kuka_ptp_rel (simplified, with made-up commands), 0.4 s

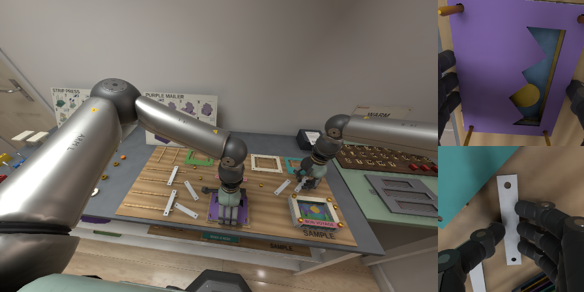R joints 107 46 -126 94 -67 10 -93, 551 -330 31, 0 -2 -100, -64 -76 1, 11, tips 0 -15 145, 23 13 146, 0 13 147, -23 13 146. L joints 102 10 -111 115 -67 4 12, 395 0 35, -2 -1 -100, 100 -1 -2, 106, tips 0 65 144, 23 -59 146, 0 -59 147, -23 -59 146. Torso joints 672. Base. Camera 138 8 604, 72 8 -69, 11 -99 0

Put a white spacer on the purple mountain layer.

R: PTP_REL {A1 -0.16, A2 -0.05, A3 -0.02, A4 -0.10, A5 0.12, A6 -0.06, A7 -0.03}
R: GRIP(0.2)
R: SET_thumb({thumb_x 0.0, thumb_y 8.4, thumb_z 0.0})
R: SET_index({index_x 0.0, index_y -7.8, index_z 0.9})
R: SET_middle({middle_x 0.0, middle_y -8.9, middle_z 0.7})
R: SET_ring({ring_x 0.0, ring_y -7.4, ring_z 1.3})
L: PTP_REL {A1 -0.01, A2 0.00, A3 -0.01, A4 -0.05, A5 0.00, A6 0.02, A7 -0.04}
L: GRIP(108.7)
L: SET_thumb({thumb_x 0.0, thumb_y 9.4, thumb_z -1.5})
L: SET_index({index_x 0.0, index_y -5.1, index_z -0.4})
L: SET_middle({middle_x 0.0, middle_y -4.7, middle_z -0.4})
L: SET_ring({ring_x 0.0, ring_y -5.9, ring_z -0.5})
